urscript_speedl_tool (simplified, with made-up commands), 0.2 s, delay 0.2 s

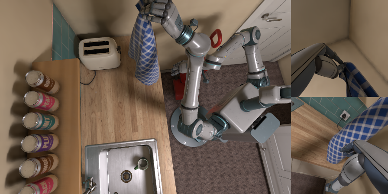R 216 905 336, 0 100 0, -98 0 18, 93, tips 15 -10 122, 21 103 119, 4 105 123, -13 105 119, -28 101 98. L 4 446 397, -91 14 40, 13 99 -5, 0, tips 18 -49 120, 20 -62 122, 3 -47 122, -13 -52 119, -27 -54 107. Camera 1358, 0 98 22, 100 0 0

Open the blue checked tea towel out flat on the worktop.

right: speedl(in_tool([0.000, 0.000, 0.000, 0.00, 0.00, 0.00]), a=5)
right: rq_move(0)
right: set_thumb([0.000, 0.000, 0.000])
right: set_index([0.000, 0.000, 0.000])
right: set_middle([0.000, 0.000, 0.000])
right: set_ring([0.000, 0.000, 0.000])
right: set_little([0.000, 0.000, 0.000])
left: speedl(in_tool([0.000, 0.000, 0.000, 0.00, 0.00, 0.00]), a=5)
left: rq_move(255)
left: set_thumb([0.000, 0.000, 0.000])
left: set_index([0.000, 0.000, 0.000])
left: set_middle([0.000, 0.000, 0.000])
left: set_ring([0.000, 0.000, 0.000])
left: set_little([0.000, 0.000, 0.000])
